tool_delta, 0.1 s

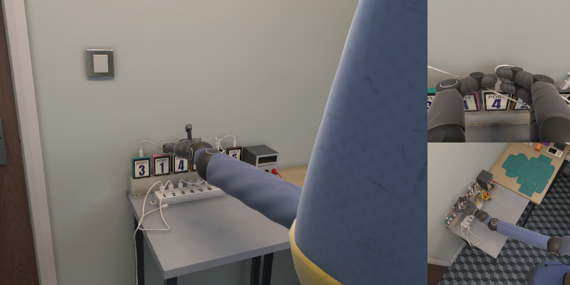R -106 439 1277, -32 22 92, 94 0 33, 0, tips 0 -14 158, 15 4 159, -15 13 160. Base. Camera 602, 1 31 95, 100 -4 0

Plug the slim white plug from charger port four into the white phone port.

R488501502500500500499t500511494i500491495m500489495 B500500500
